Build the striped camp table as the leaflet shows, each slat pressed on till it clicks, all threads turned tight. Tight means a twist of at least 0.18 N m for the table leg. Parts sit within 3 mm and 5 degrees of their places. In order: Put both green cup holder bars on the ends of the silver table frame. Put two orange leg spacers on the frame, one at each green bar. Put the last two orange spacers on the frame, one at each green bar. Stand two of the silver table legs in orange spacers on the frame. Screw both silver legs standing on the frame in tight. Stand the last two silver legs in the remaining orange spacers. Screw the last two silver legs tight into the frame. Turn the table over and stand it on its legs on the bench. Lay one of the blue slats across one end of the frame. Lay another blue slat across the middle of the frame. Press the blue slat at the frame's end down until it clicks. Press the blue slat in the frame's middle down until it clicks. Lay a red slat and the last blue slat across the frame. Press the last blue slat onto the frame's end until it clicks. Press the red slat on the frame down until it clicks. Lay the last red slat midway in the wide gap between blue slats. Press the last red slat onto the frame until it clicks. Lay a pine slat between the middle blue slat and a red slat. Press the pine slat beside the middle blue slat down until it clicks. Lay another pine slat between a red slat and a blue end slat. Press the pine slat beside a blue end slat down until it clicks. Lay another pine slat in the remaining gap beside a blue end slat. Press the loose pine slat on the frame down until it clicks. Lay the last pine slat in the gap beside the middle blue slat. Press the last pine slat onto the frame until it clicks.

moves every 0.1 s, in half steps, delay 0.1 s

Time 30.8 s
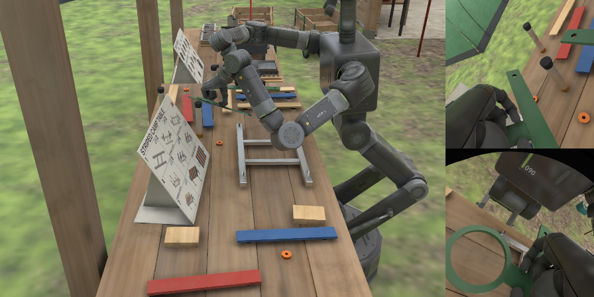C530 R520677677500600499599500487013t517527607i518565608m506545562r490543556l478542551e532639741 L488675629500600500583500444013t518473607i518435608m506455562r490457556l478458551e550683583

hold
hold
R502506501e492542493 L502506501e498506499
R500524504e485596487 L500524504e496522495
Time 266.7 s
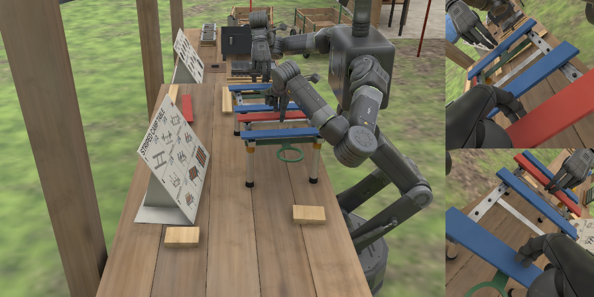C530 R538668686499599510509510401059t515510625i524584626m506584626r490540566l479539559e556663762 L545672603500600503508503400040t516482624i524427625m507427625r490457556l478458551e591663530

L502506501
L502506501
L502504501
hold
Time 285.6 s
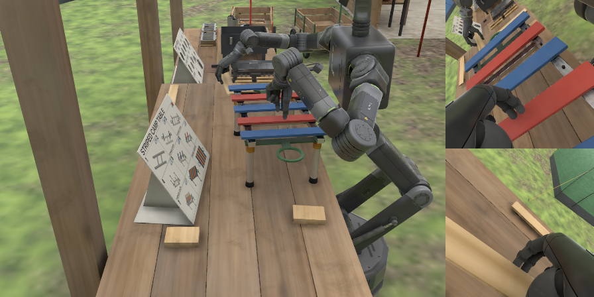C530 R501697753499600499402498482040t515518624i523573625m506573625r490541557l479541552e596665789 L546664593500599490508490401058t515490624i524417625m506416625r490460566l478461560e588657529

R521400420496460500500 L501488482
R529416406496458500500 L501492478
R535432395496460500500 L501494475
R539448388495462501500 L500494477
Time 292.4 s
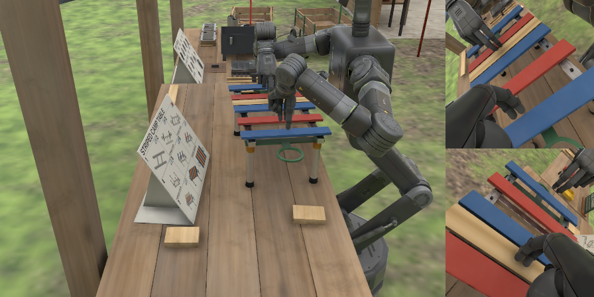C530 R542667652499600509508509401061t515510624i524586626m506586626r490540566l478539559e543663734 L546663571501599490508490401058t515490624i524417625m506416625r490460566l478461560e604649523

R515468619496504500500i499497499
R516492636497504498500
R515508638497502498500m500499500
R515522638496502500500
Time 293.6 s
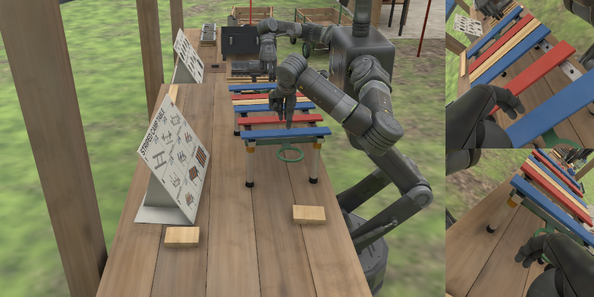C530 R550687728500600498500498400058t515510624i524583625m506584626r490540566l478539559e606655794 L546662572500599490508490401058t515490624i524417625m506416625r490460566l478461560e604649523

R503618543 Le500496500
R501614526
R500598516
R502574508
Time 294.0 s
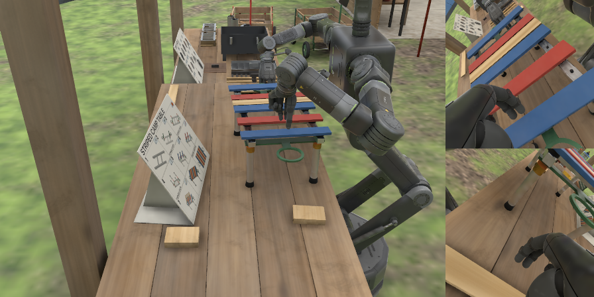C530 R551712736500600497500497400058t515510624i524583625m506584626r490540566l478539559e614647796 L546662572500599490508490401058t515490624i524417625m506416625r490460566l478461560e604648523

R501540503
R500520500
R498508499
R498502499
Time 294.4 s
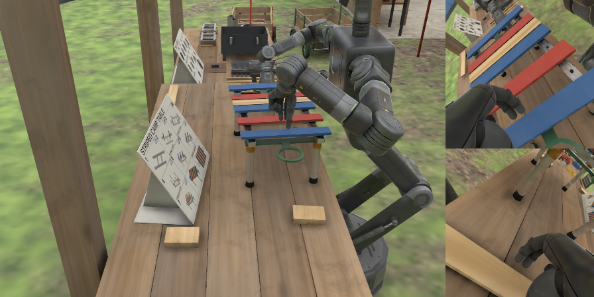C530 R551721737500600497500497400058t515510624i524583625m506584626r490540566l478539559e614653796 L546662572500599490508490401058t515490624i524417625m506416625r490460566l478461560e604648523

hold
R500500500
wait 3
R498498499
R497498498
hold
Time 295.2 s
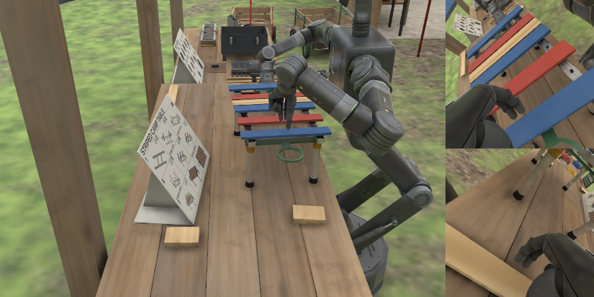C530 R551721737500600497500497400058t515510624i524583625m506584626r490540566l478539559e614654795 L546662572500599490508490401058t515490624i524417625m506416625r490460566l478461560e604648523

hold
R500500500
hold
R500504500t500505500i500495501m500495500
R500516500503498499500t500510500i500489500m500490499
R497522501t500512500i500488500m500488500
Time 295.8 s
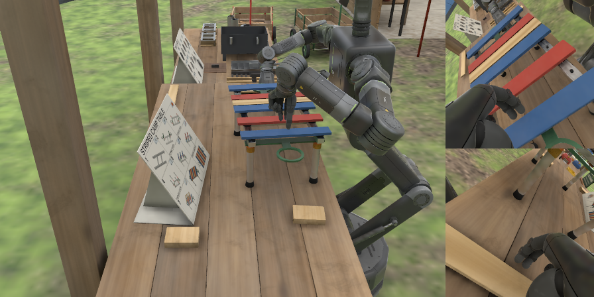C530 R551722737500600497500497400053t515513624i524580625m506581626r490540566l478539559e614654795 L546662572500599490508490401058t515490624i524417625m506416625r490460566l478461560e604648523

R497514501t500511500i500493500m500490500
Rt500502500i500499500m500500499
Rt500509498i499497499m500498498r500500498l501500498
Rt501516497i499493499m500495498r500500497
Ri499493499l501500497
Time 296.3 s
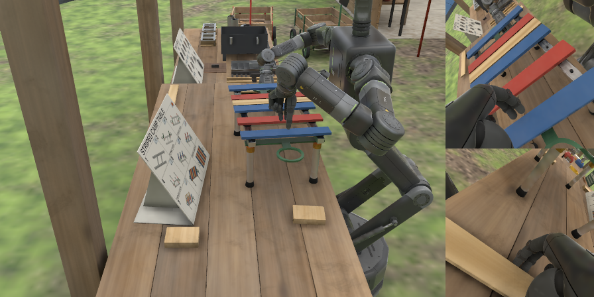C530 R551724737500600498501498400042t515518624i524575625m506575625r490540566l479539559e613658795 L546662572500599490508490401058t515490624i524417625m506416625r490460566l478461560e604648523

Rt501517496i499490498m500491498r500500497
Rt501517497r500500497l501500498
R500498500r500500497l500500498
R500492500r500500497l500500498
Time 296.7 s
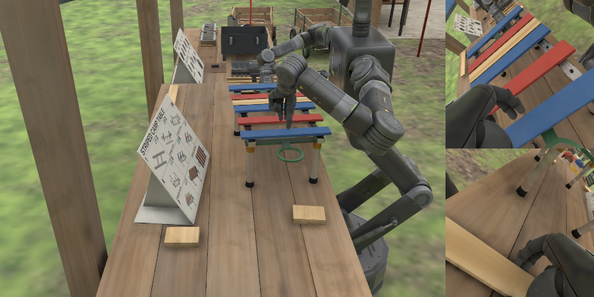C530 R551724737500600498501498400040t515519624i523574625m507574625r491540561l479539555e613658795 L546662572500599490508490401058t515490624i524417625m506416625r490460566l478461560e604648523

R500478500
R498450499r500501497l500501498
R497422494500498500500
R496396486
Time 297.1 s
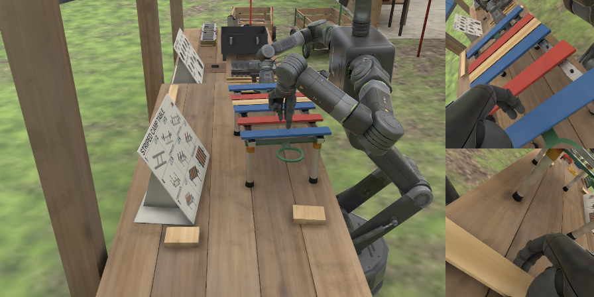C530 R551717737500600498501498400040t515519624i523574625m507574625r491540558l479540553e614654795 L546662572500599490508490401058t515490624i524417625m506416625r490460566l478461560e604648523

R496378475498496499500r499501499l500501499
R495374460498496499500
R492384442498496499500e449558485
R488396424498496499500r500501499l500501499e413574471
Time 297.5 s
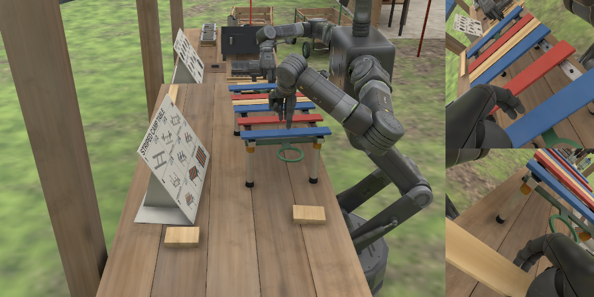C530 R550691730500600498503498400040t515519624i523574625m507574625r490541557l478541552e611651796 L546662572500599490508490401058t515490624i524417625m506416625r490460566l478461560e604648523

R485410409498496499500
R483424396498496499500
R482434383500496500500
R482448379500496500500
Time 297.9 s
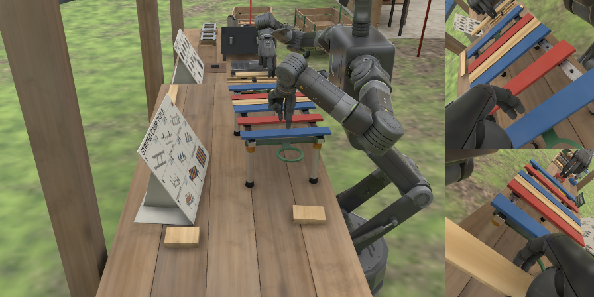C530 R547673709500600497507497400040t515519624i523574625m507574625r490542556l478542551e588664786 L546662572500599490508490401058t515490624i524417625m506416625r490460566l478461560e604648523

R481458372
R481470372
R481486376499500502500
R482508391
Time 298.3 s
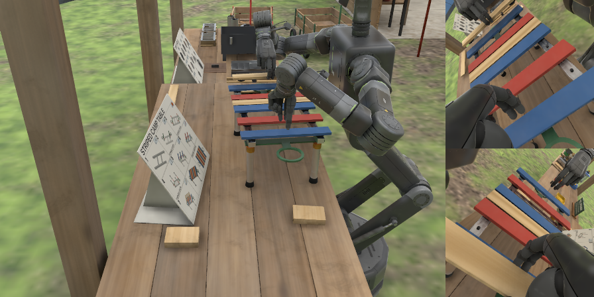C530 R543665681501600498509498400040t515519624i523574625m507574625r490542556l478542551e560665766 L546663572500599490508490401058t515490624i524417625m506416625r490460566l478461560e604648523

R487522414500500500500
R492524449
R496520479
R499512495
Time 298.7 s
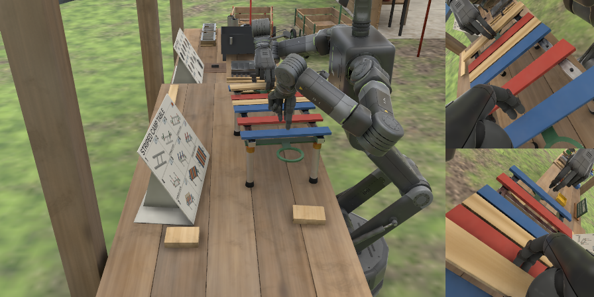C530 R540670665501600499509499400040t515519624i523574625m507574625r490542556l478542551e550666751 L546663571500599490508490401058t515490624i524417625m506416625r490460566l478461560e604648523

R500506500
R500502500
hold
hold
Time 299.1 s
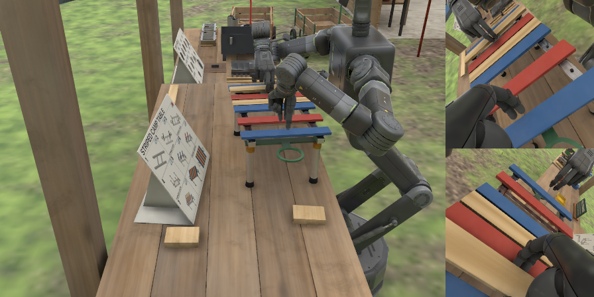C530 R540671664501600498509498400040t515519624i523574625m507574625r490542556l478542551e551667750 L546663572500599490508490401058t515490624i524417625m506416625r490460566l478461560e604648523

hold
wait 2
R502496504
hold
R502498504t502518496m499492498r500501500
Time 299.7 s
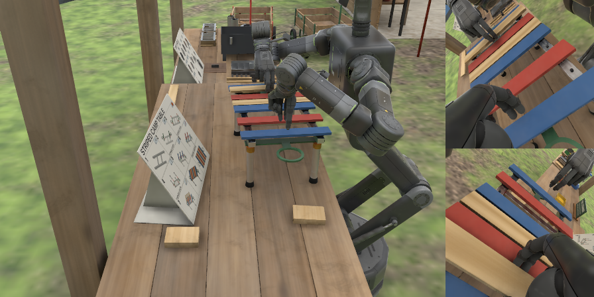C530 R540671665501600498509498400040t515519624i523574625m507574625r490542556l478542551e551667751 L546663572500599490508490401058t515490624i524417625m506416625r490460566l478461560e604648523

hold
R501498503
hold
R501500503
R501504503497500501500
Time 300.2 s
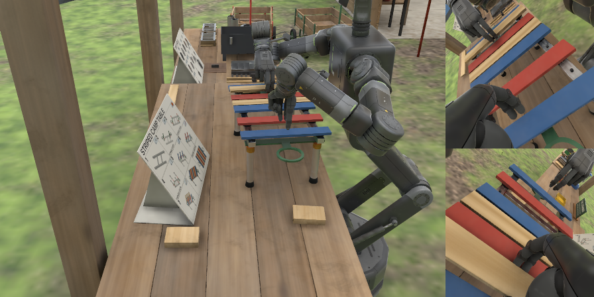C530 R540671665501600498509498400040t515519624i523574625m506574625r490543556l478542551e551667751 L546663572500599490508490401058t515490624i524417625m506416625r490460566l478461560e604648523

hold
hold
R502498504t501515497i500492499m500493499
R502500504t501506499i500497499m500497499
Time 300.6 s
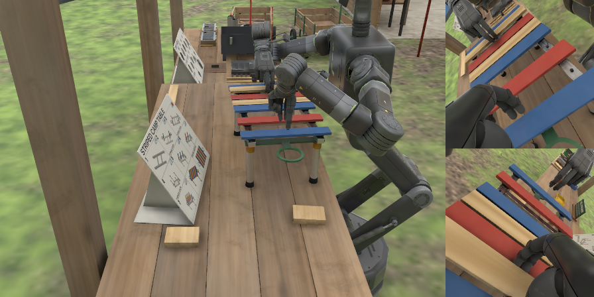C530 R540672665500600497509497400040t515519624i523574625m506574625r490543556l478542551e551668751 L546663572500599490508490401058t515490624i524417625m506416625r490460566l478461560e604648523

Rt500499500i500501500m500500499
Rm500501500
Rt500498500i500501500m500502500
R501498503t500497500i500502500m500502500
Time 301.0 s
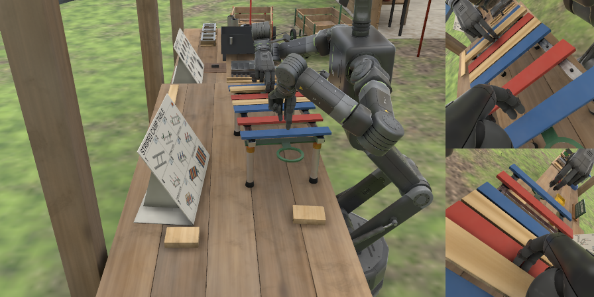C530 R540672665500600497509497400043t515518624i523576625m506576625r490543556l478542551e551668752 L546663572500599490508490401058t515490624i524417625m506416625r490460566l478461560e604648523

R501492503t500495500i500504500m500504500
R500484507502502501500t500492500i500507500m500506500r500498503l500499501
R498482524511502501500t500495500r500498506l501498505
R498486540518500501500r500499504l500498504
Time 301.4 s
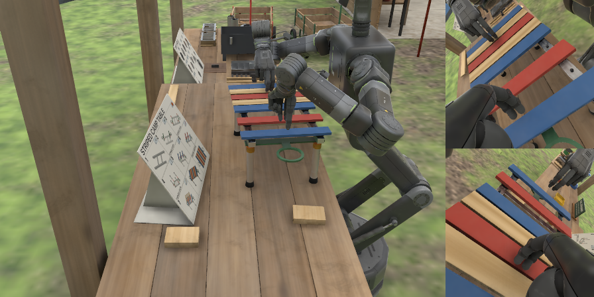C530 R540670666500600499508499400055t515512624i524581625m506581625r490541558l478541552e551667752 L546663572500599490508490401058t515490624i524417625m506416625r490460566l478461560e604648523

R498496540518500501500m500502500r500500502l501498506
R496502530512500502500r500500502
R497502517l501500504
Rr500500502l500500502
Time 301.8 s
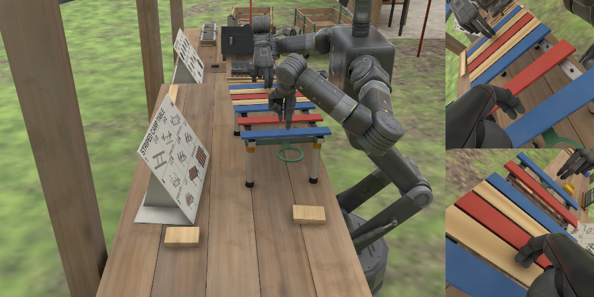C530 R539669674499599510508510401058t515510624i524583625m506583625r490541562l479539558e551662754 L546663572500599490508490401058t515490624i524417625m506416625r490460566l478461560e604648523

Rr500500502
R502498501r500500502
Rr500500502
hold
R502504501501500498500
R502516501
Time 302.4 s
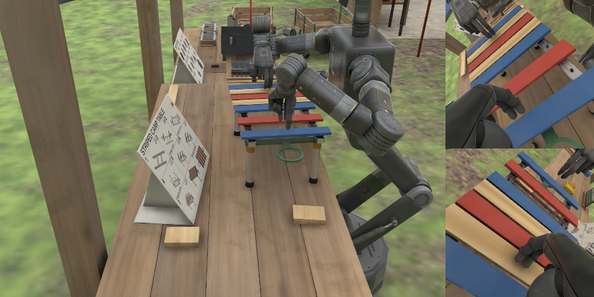C530 R539669674499599510508510401058t515510624i524583625m506583625r490541565l479539560e551662754 L546663572500599490508490401058t515490624i524417625m506416625r490460566l478461560e604648523

R502526501501498498500
R501528503
R501530505
R500530507504500500500
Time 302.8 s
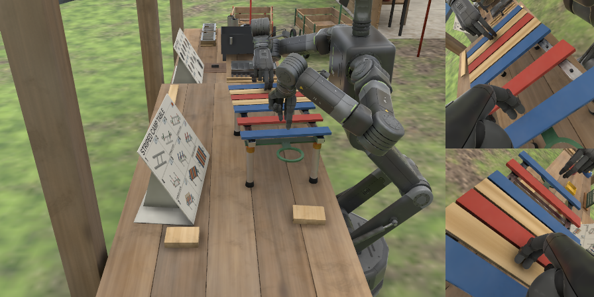C530 R539672673499600509509509401056t515510624i523581624m506581624r490541565l479539560e552664754 L546662572500599490508490401058t515490624i524417625m506416625r490460566l478461560e604648523

Ri501504502m501504502
Ri501505502
R500520507m501505502
R500506507i501506502m501506502
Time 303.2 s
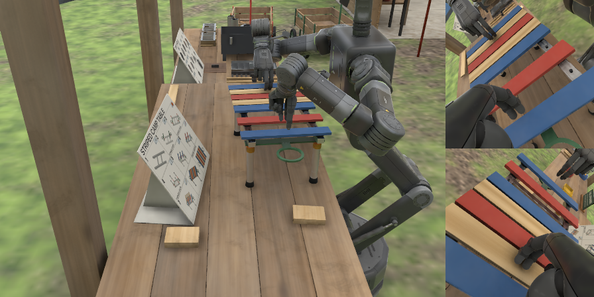C530 R539672673499600506508506401055t515510624i523580625m506581624r490541565l479539560e552665755 L546663572500599490508490401058t515490624i524417625m506416625r490460566l478461560e604648523

R501486519i501506501
R505462540
R508458574i500500499m500501500
R512484608i499497499m499498499
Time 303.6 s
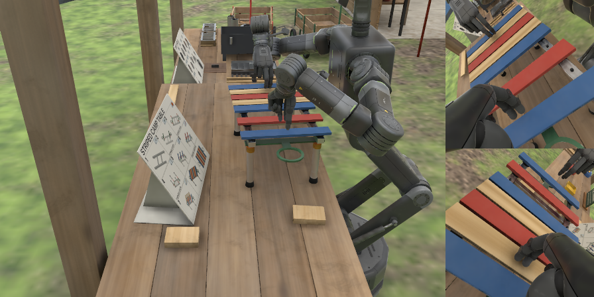C530 R539668677500600510509510401061t515510624i524586626m507586626r490541565l479539560e552662757 L546663571501599490508490401058t515490624i524417625m506416625r490460566l478461560e604648523

R514516628m499497499
R515534635
R515544635498502499500
R513550630497502498500
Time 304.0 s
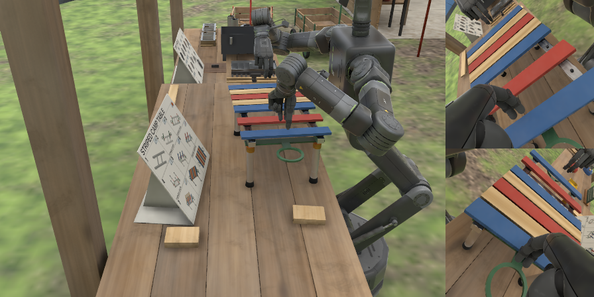C530 R542669703499599510509510401059t515510624i523584625m506584625r490541565l479539560e569662776 L546663572500599490508490401058t515490624i524417625m506416625r490460566l478461560e604648523

R513554630496502500500
R513554627496502500500
R513556627496502500500
R513560627
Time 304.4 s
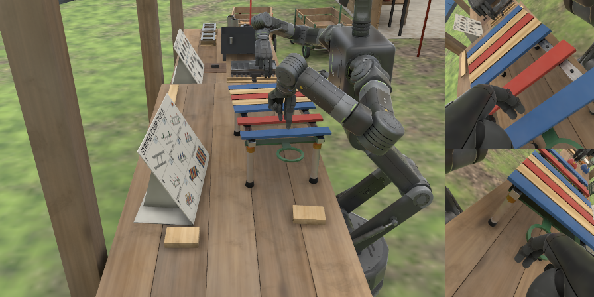C530 R545681731500600506507506400059t515510624i523584625m506584625r490541565l479539560e599657792 L546662572500599490508490401058t515490624i524417625m506416625r490460566l478461560e604648523

R512562624497502501500
R510566623496502500500
R509572621496502500500e519454499
R510578616496502500500e504498500
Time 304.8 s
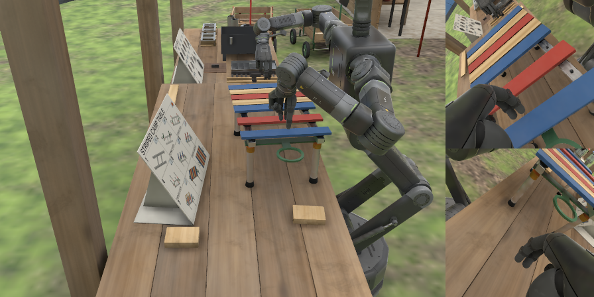C530 R548695758500600503505503400058t515510624i523584625m506584625r490541565l479539560e616635797 L546662572500599490508490401058t515490624i524417625m506416625r490460566l478461560e604648523

R509580604497502501500
R509586586497502501500
R507576557498500499500
R503550527498500499500
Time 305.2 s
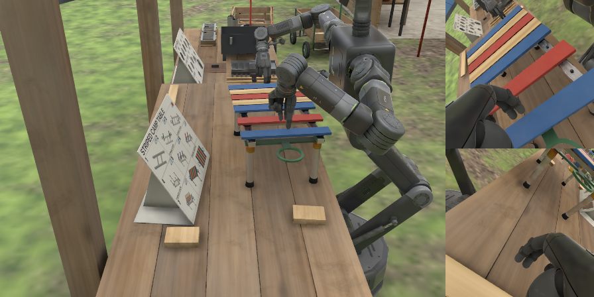C530 R550712781500600499503499400058t515510624i523584625m506584625r490541565l479539560e616638797 L546662572500599490508490401058t515490624i524417625m506416625r490460566l478461560e604648523

R499526509
R499510502
R500504500
hold
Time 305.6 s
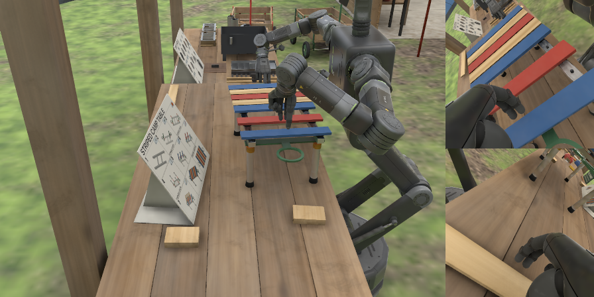C530 R550720785500600498502498400058t515510624i523584625m506584625r490541565l479539560e614643797 L546662572500599490508490401058t515490624i524417625m506416625r490460566l478461560e604648523

hold
R498498499
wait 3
R498498496
hold
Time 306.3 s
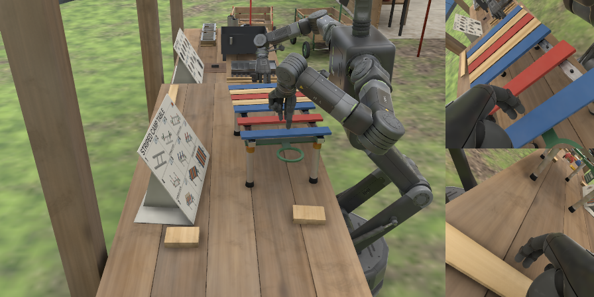C530 R550720785500600498502498400058t515510624i523584625m506584625r490541565l479539560e614643797 L546662572500599490508490401058t515490624i524417625m506416625r490460566l478461560e604648523

R498498496
hold
hold
R500514500t500502500i500498500m500498500
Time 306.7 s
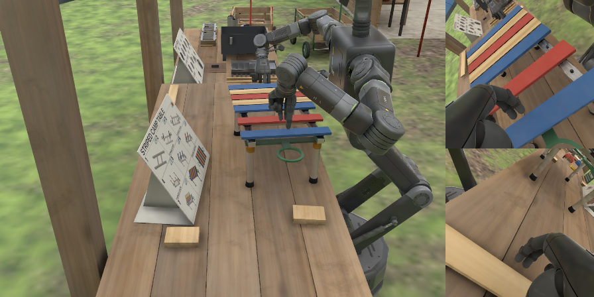C530 R550720784500600498503498400058t515510624i523584625m506584625r490541565l479539560e614643797 L546662572500599490508490401058t515490624i524417625m506416625r490460566l478461560e604648523

R500528500t500507500i500492500m500493500
R498522499t500512500i500488500m500488500
R498506499t500512500i500488500m500488500
Rt500499500i501500500m500499500
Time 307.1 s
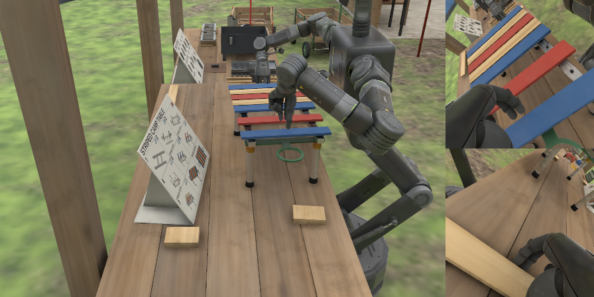C530 R550724784500600498503498400045t515516624i523576625m506577626r490541565l479539560e613646796 L546662572500599490508490401058t515490624i524417625m506416625r490460566l478461560e604648523

Rt500506499i500499500m500499499r500500499l500500499
R500500500t501513498i499497499m500497498r500500497l501500497
Rt501517497i499493499m500494498
Rt501514498r500500497l501501497
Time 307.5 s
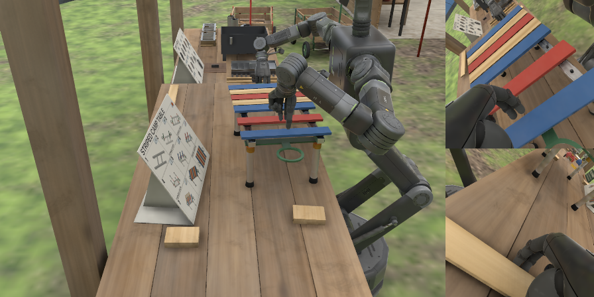C530 R550724784500600498503498400041t515519624i524575625m506575625r490541563l479539558e613646796 L546662572500599490508490401058t515490624i524417625m506416625r490460566l478461560e604648523

Rt501516497i499490499m500490498r500500497l501501497
R498494499
R498486499i499490498r500500497l500500498
R498472499
